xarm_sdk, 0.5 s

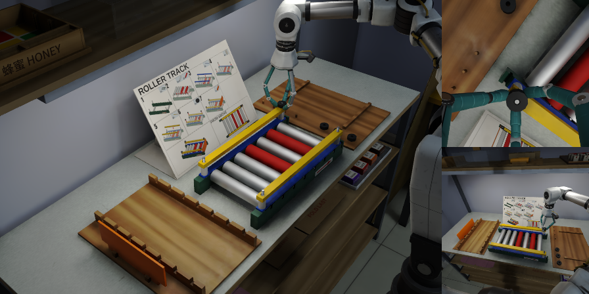R 621 -248 932, -1 0 -100, -11 99 0, 21, tips 0 -16 197, 17 9 198, -13 8 197. Base. Camera -110 939 1815, 51 -61 -61, -77 -64 -1
arm.set_servo_cartesian([620.9, -248.2, 931.5, 179.7, -0.4, -173.7])
arm.set_gripper_position(101)
arm.move_thumb(0.0, -15.5, 196.7)
arm.move_index(17.1, 9.1, 198.3)
arm.move_middle(-13.1, 8.1, 197.3)
base.move(0.0, 0.0, 0.0)

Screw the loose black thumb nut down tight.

arm.set_servo_cartesian([620.0, -245.7, 932.0, 180.0, -0.2, -187.3])
arm.set_gripper_position(256)
arm.move_thumb(1.0, 19.4, 180.6)
arm.move_index(-36.8, -18.0, 165.3)
arm.move_middle(33.9, -15.0, 169.3)
base.move(0.0, 0.1, 0.0)
